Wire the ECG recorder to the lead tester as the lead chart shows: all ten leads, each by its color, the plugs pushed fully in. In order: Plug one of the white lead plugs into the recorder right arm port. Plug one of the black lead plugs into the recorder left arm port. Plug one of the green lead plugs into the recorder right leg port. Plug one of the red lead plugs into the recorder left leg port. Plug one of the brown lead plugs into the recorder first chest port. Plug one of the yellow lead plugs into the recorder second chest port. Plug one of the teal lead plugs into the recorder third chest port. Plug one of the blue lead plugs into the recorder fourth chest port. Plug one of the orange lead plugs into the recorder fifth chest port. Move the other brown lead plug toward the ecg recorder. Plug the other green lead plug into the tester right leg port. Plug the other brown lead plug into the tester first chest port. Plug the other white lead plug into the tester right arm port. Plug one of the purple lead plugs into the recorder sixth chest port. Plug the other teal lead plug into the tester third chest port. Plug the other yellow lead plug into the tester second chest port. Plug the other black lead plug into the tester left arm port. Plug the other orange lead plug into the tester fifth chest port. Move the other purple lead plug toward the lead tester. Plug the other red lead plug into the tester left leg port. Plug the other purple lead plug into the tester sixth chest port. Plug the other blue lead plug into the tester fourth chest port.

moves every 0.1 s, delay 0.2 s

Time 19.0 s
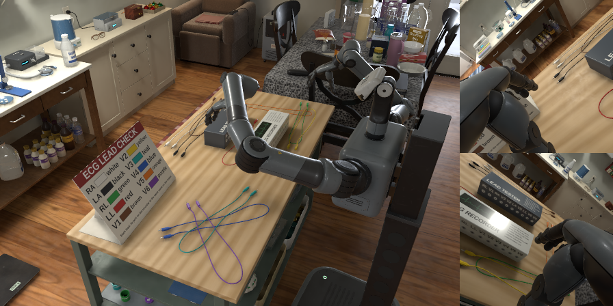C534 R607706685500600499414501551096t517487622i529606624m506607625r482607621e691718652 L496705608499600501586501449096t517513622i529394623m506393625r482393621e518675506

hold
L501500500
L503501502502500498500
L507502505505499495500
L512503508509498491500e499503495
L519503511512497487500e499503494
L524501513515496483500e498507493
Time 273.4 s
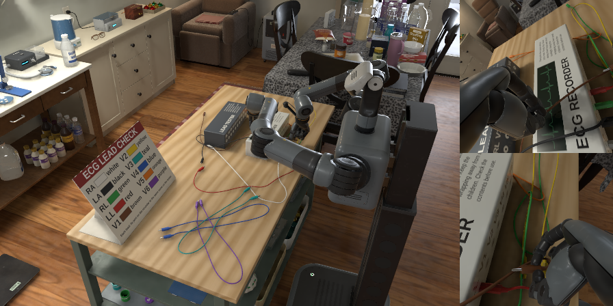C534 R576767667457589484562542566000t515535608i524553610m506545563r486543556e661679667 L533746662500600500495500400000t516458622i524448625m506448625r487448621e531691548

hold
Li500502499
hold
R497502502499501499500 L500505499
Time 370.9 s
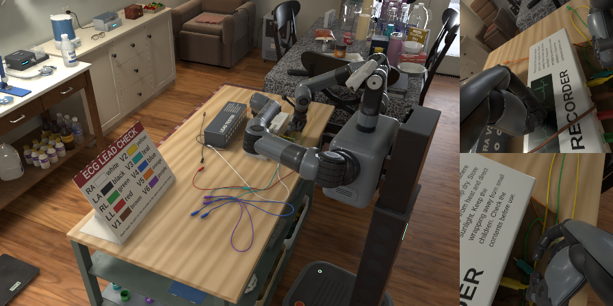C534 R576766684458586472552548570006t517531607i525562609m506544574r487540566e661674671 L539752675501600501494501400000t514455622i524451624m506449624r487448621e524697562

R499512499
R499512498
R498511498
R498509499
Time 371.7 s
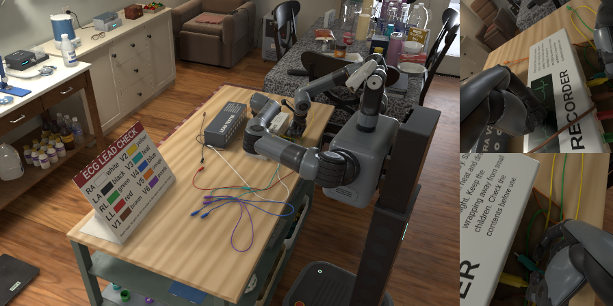C534 R576772682458587472553548570006t517531607i525562609m506544574r487540566e658675672 L539752675501600501494501400000t514455622i524451624m506449624r487448621e524697562

hold
R499502501
hold
Rt500504500i500497500 Lt506478490i499513494m500507497
R499502501t500506500i500495500 Lt505480491i499512494
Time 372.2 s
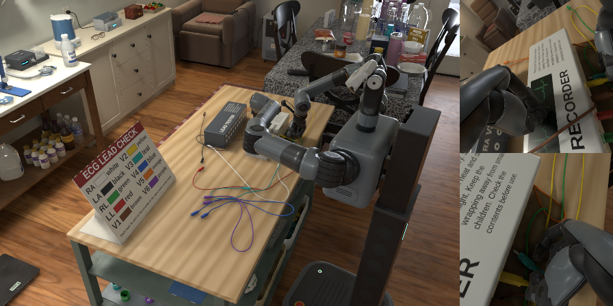C534 R576773681458586472553548570006t517531607i525562609m506544574r487540566e657675672 L539752675501600501494501400000t514455622i524451624m506449624r487448621e524697562

Lt505482492i499511495
R499502501i500495500 Lm500506497
Ri500495500 Lt505483493i499510496
Rt500502500i500495500 Lt505484493m500506498
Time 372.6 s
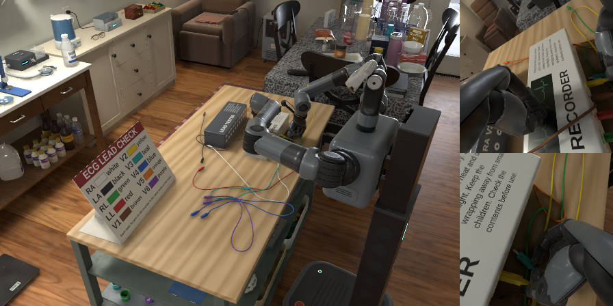C534 R576773681458586472553548570000t517535607i525558609m506544574r487540566e657675672 L539752675501600501494501400000t514455622i524451624m506449624r487448621e524697562

R499502502499500500500t500503500i500495500
Rt500504500i500495499
Rt500504500i500495499
Rt500504500i500496499 Li499509496
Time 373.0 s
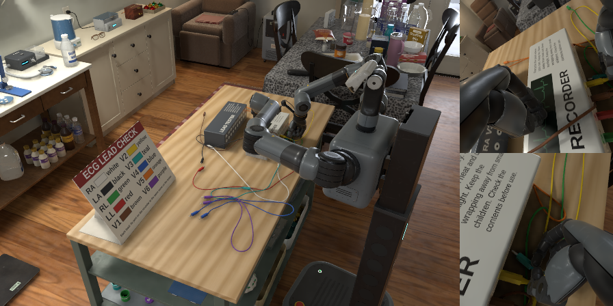C534 R576773681458586471553549570000t518537608i524552609m506544574r487540566e658675672 L539752675501600501494501400000t514456622i524451624m506449624r487448621e524697562

Rt500505500 Lt505484494
hold
Rt500506499
Rt500507498
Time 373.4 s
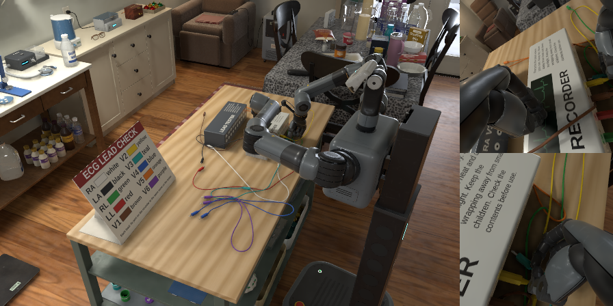C534 R576773681458586471553549570000t517539609i524550609m506544574r487540566e658675672 L539752675501600501494501400000t514456622i524451624m506449624r487448621e524697562

Rt501503498i500498498
Rt501500498i500500498
Rt501496499i501505499
Rt501493499i501509500
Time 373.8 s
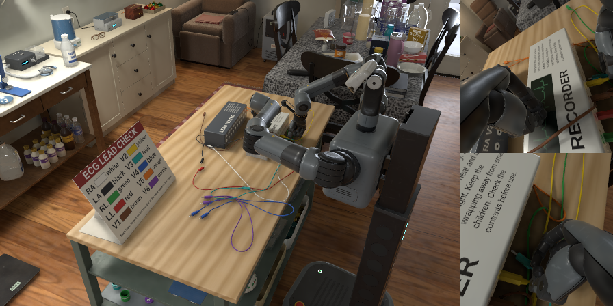C534 R576773681458586471553549570000t516541609i524551610m506544574r487540566e658675672 L539752675501600501494501400000t514456622i524451624m506449624r487448621e524697562

Rt501492500i501508500
R499502500502502499500t500493500
R499503500504505498500t500494500
R498504499505506498500e489496502
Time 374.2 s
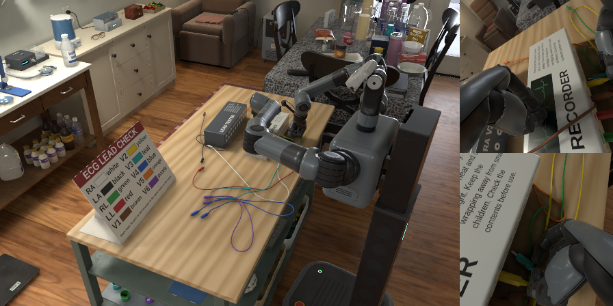C534 R576773681458586472553548570001t518534607i525559609m506544574r487540566e658675672 L539752675501600501494501400000t514456622i524451624m506449624r487448621e524697562

R499504499505506498500e489496502
R499504499505506498500e490498502
R499504499505506498500t499497502e490500502
R499503499503504498500t499498501i500499499e491499501
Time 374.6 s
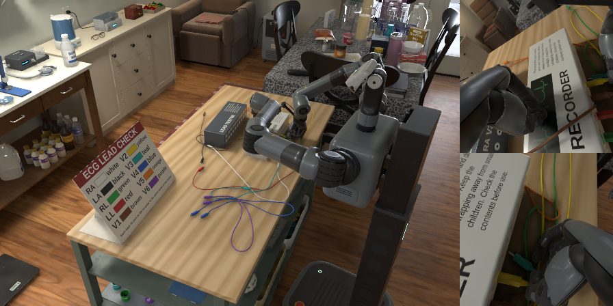C534 R576774681458589481559542569004t518532606i525560609m506544574r487540566e655674673 L539752675501600501494501400000t514456622i524451624m506449624r487448621e524697562

Rt500502500i500497499m500500499r500501498
Rt500504499i500495498m500500497r500500497
hold
Rt499501501i500498500m500500497r500500497
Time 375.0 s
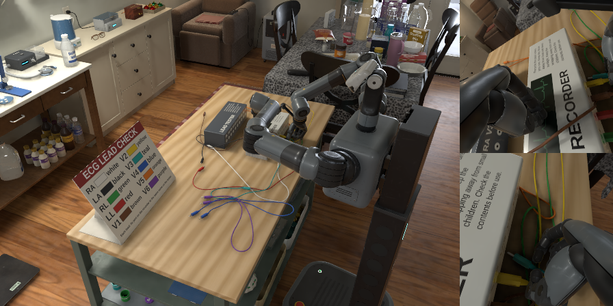C534 R577774680459590487564538567001t518533606i525558608m506544574r487540565e652673673 L539752675501600501494501400000t514456622i524451624m506449624r487448621e524697562

R499503502i500501501m500500497r500500497
R500504503502500498500t499499501m500500497
R501506504505500497500r500501499
R502506507508500496500i500500501m500500501r500501501
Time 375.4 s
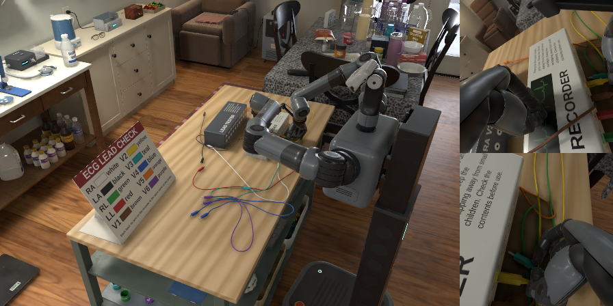C534 R577774680459591488564538567000t518535606i525556608m506544570r487540562e652673673 L539752675501600501494501400000t514456622i524451624m506449624r487448621e524697562

R504505509509500495500t499500501
R505504511509500495500m500500503r500500502
R505504513508501496500r500499502
R506504515506501497500m500500502r500499502
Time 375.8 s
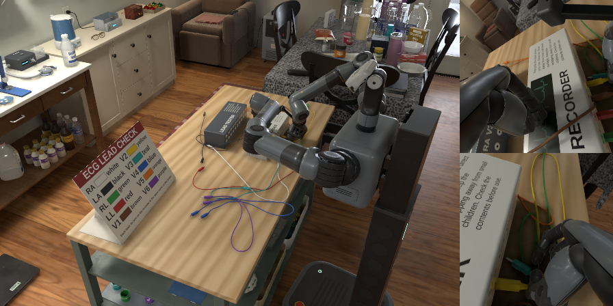C534 R578775683464593498565526571001t518532607i525556609m506544570r487541562e648673674 L539752675501600501494501400000t514456622i524451624m506449624r487448621e524697562

R506504517504500497500
R505504518502500498500m500500501r500500501
R503503515i500502500m500500503r500500503
R502501512t500499500i500504500
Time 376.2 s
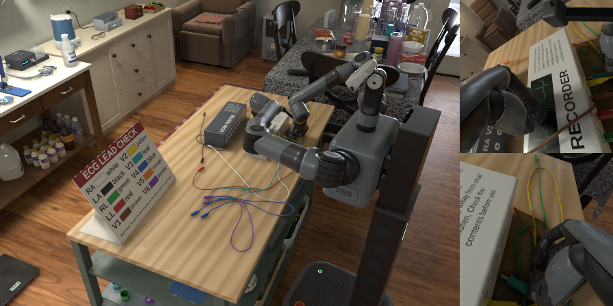C534 R581776689468595506566518573001t517533608i525556609m506544572r487540564e647673674 L539752675501600501494501400000t514456622i524451624m506449624r487448621e524697562

R501501509
R500502505
hold
hold
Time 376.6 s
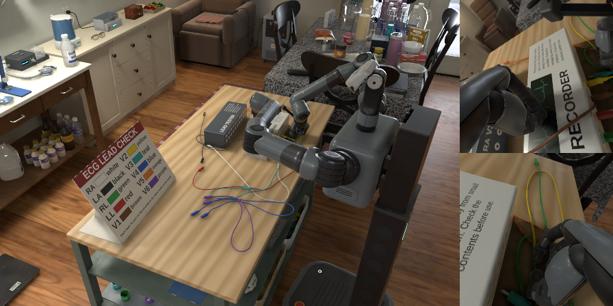C534 R582776693468595506567518572003t517533607i525560609m506544575r487540567e649673674 L539752675501600501494501400000t514456622i524451624m506449624r487448621e524697562

L499502502500500500500
hold
Lt504486494i499509496m500505498
Lt504487495
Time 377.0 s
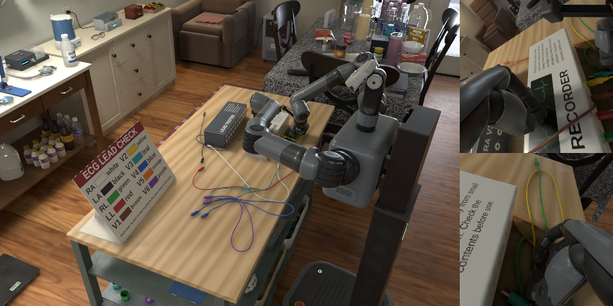C534 R582776693468595506567518572003t517533608i525560609m506544575r487540567e649673674 L539752675500600501493501400000t515455622i524450625m506449625r487448621e524697562

Li499509496
hold
Lt503494497i500505498m500503499
Lt502501500i500501500m500500499
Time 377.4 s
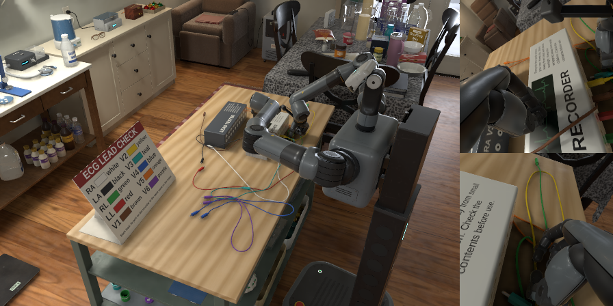C534 R582776693468595506567518572003t517533608i525560609m506544575r487540567e649673674 L539752675500600501494501400000t515456622i524449625m506449625r487448621e524697562

Lt501501500i500500499m500499500
R500499500t500498500i500502500 L499501499t501501499i500500499
R501488498500498500500t500494500i500505500 L496490496t501500499i500499500
R503476495500495499500t500495500 L492476490500499500500
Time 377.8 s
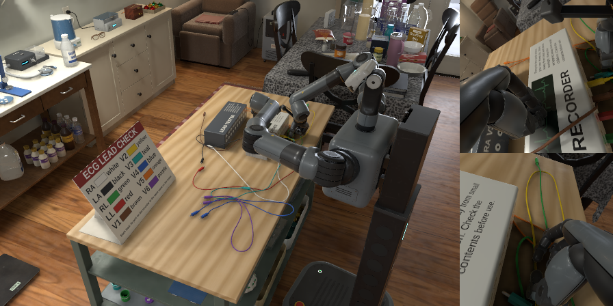C534 R582776693468595506567518572003t517532608i525560609m506544575r487540567e649673674 L539752675500600501494501400000t515458622i524449624m506448624r487448621e524697562

R503473492500485498500 L486464481501497500500m500501500
R502476490501474497500 L479459472502495500500i500501500
R500482488501468497500i500501500 L472460466502493500500e479479463
R499487487501466496500 L468464462503491500500e479480455
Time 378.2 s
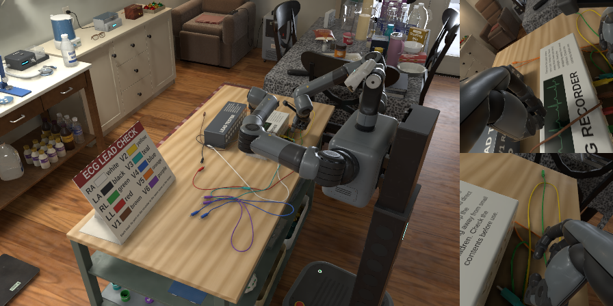C534 R583767691470595501554517582010t517528607i526565609m506544575r487540567e657672672 L534741670500600502497502400000t515458622i524448625m506448625r487448621e520692557

R498491485502466496500 L466469459503491500500e481486452
R497493483503467497500 L464473456503491500500i500501499e485488451
R497496483503467498500 L463477455503490500500
R497498483503466498500 L463478455503489500500m500501499
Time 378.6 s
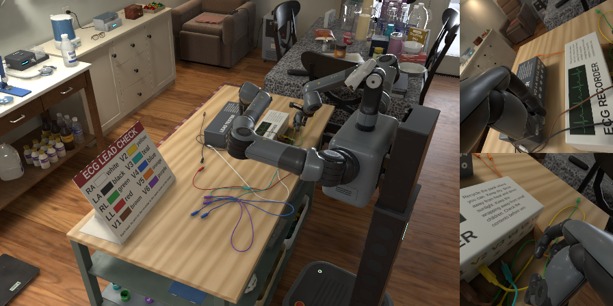C534 R583761684477597489508513599011t517527607i526566609m506544575r487540567e671673667 L520725653499600507509507401000t515459622i524448625m506448625r487448621e511685538

R497500483503466498500 L463480455503490500500i500501500
R497501482503467498500 L462481455503490501500t501499500i500502500e501491452
R496503481503468499500 L461482454502490501500m500501500
R496505481503469499500 L462481454502491501500
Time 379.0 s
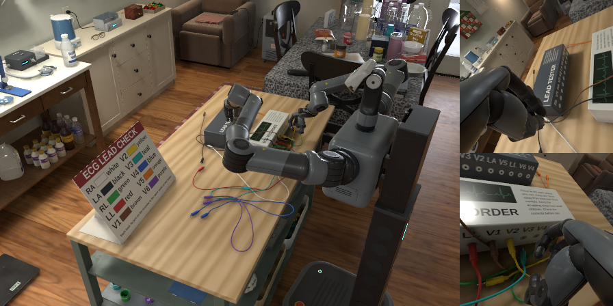C534 R581761676487598485458508591011t517527607i526566609m506544575r487540567e680676662 L504716633497599513525513404000t515459622i524448625m506449624r487448621e508682516

R497509484502474499500 L463483456502492501500
R498512488501481500500 L465484458502492501500
R499510493501490501500 L470487464502494501500
L477489471501496500500e510493477
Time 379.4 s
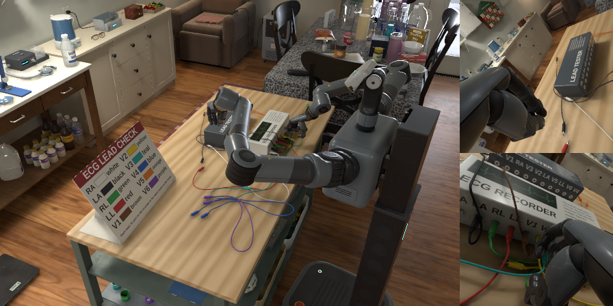C534 R580763669495599486425505566011t517527607i526566609m506544575r487540567e682677661 L488708614493598516537518409000t516459622i524448625m506449625r487448621e511679496

L487495483500498500500t501498500
R501500501499500500500
hold
L500500501
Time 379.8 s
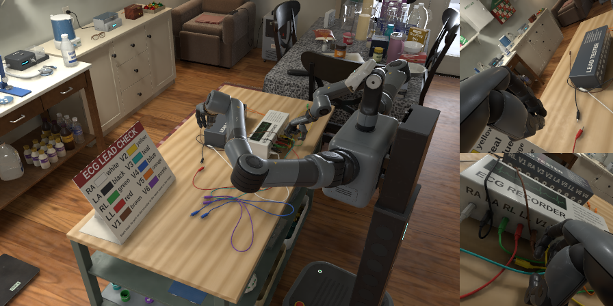C534 R580765667494599486421504561011t517527607i526566609m506544575r487540567e681677661 L479704603492598518542520411000t516459622i524448625m506449625r487448621e515677486

hold
hold
R500499499
R500498498
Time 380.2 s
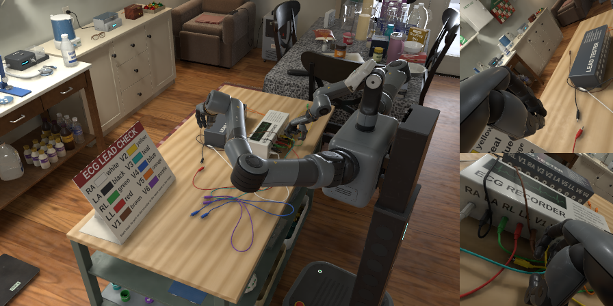C534 R580765668495599486421505561011t517527607i526566609m506544575r487540567e682677661 L479704603492598518542519411000t516459622i524448625m506449625r487448621e515677486

hold
hold
R501500499
hold
R500501500t500502500i500498500
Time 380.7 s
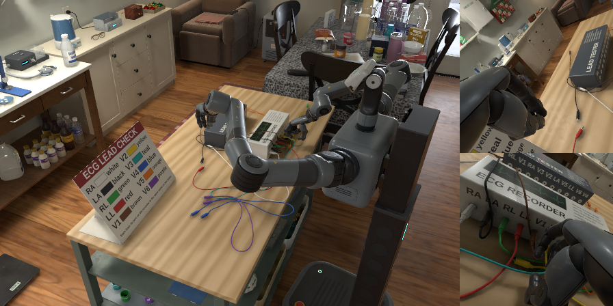C534 R580764667495599486421505561011t517527607i526566609m506544575r487540567e682677661 L479704603492598518542519411000t516459622i524448625m506449625r487448621e515677486

R499503500501500503500t500501500i500499500
R499505498502499506500t501505499i500496499m500500498r500500498
R499507497503499508500t500499500i500499500m500499500r500500499
R499507498503500508500t501503499i500496499m500500499r500500499
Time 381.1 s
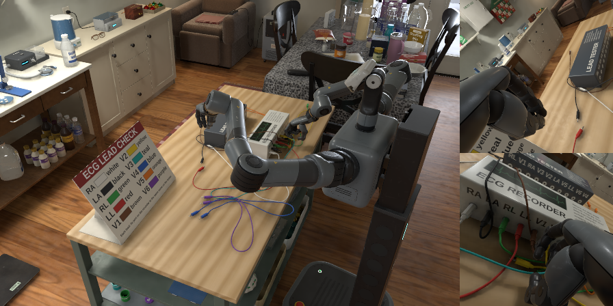C534 R580765667493599486421503561009t517528607i526565609m506544575r487540567e682677661 L479704603492598518542519411000t516459622i524448625m506449625r487448621e515677486

R499507498503500508500t500499501i500500501m500500501r500500501
R499507498502500508500t500501500i500498500
R499508498501500505500t500505498i499495498m500500498r500500498
R499510499t499500500i500501500m500500501r500500501
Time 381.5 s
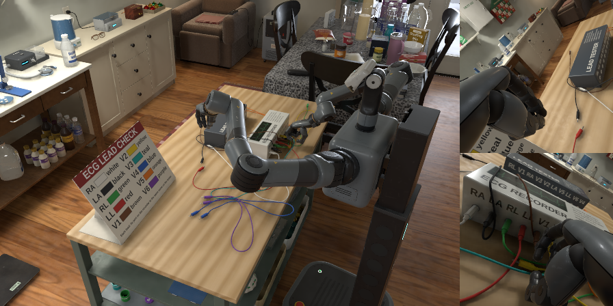C534 R579768666481598490421491561006t518530607i525562608m506544574r487540566e683677660 L479704603492598518542519411000t516459622i524448625m506449625r487448621e515677486

R499511499t500499501m500500501r500500501
R500510500500500500500m500500501
R500508500
R501507500
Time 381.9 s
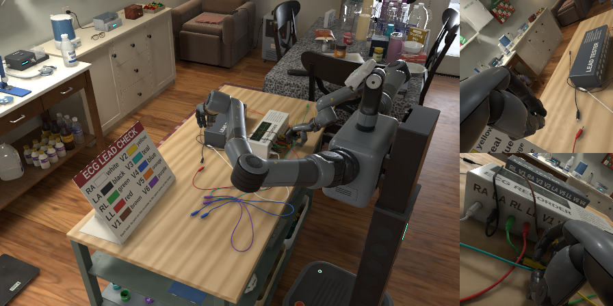C534 R578772666477597491421487561005t517532607i525561608m506544575r487540567e681677662 L479704603492598518542519411000t516459622i524448625m506449625r487448621e515677486

R501506499
R500504500
R500502500500500500500
Ri500499501
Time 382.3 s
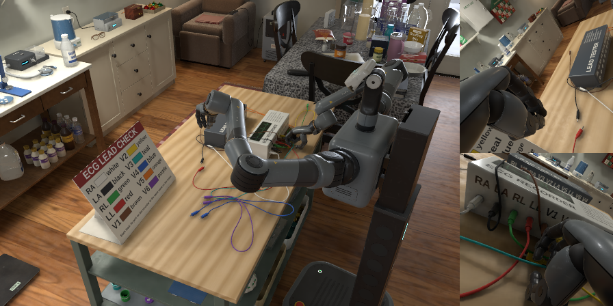C534 R579775666477597491421487560006t518530608i525563609m506544575r487540567e678677664 L479704603492598518542519411000t516459622i524448625m506449625r487448621e515677486

R500500500
hold
Rt500503500i500497500
R499500501t500505500i500494500
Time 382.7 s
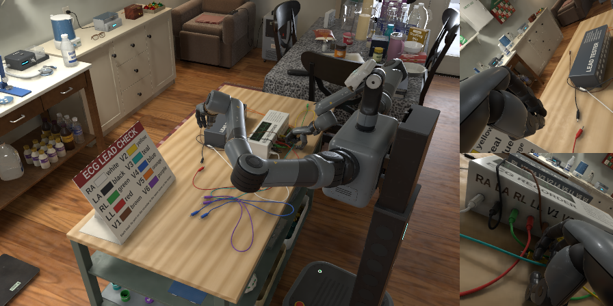C534 R579776665476597491421486560006t517530608i525562609m506544575r487540567e678677664 L479704603492598518542519411000t516459622i524448625m506449625r487448621e515677486

hold
R500500501i500494499
Rt500503500i500494499
Ri500494500
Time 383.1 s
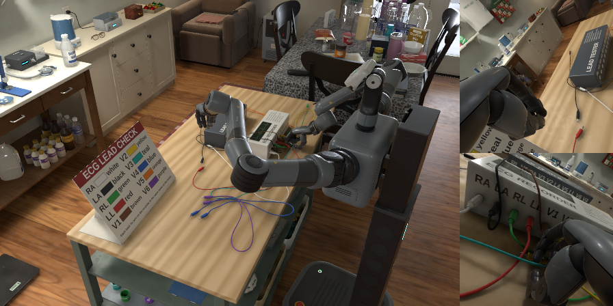C534 R578776666477597491421486560000t518534608i525558610m506544575r487540567e677677664 L479704603492598518542519411000t516459622i524448625m506449625r487448621e515677486

Rt500504500i500495500
Rt500504500i500495499
Rt500505499i500495498
R500498500t500502498i500498498
